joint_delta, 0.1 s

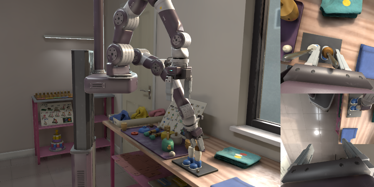R joints 40 13 19 117 0 31 14, 303 -396 440, 0 0 -100, 81 58 0, 94. L joints -46 95 2 51 -46 33 -66, 476 -121 124, 36 19 -91, 47 -88 1, 47. Torso joints 986. Base. Camera 92 -1397 606, 5 99 -15, 100 -5 1

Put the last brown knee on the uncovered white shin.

L500478507520494496507500 B500500500
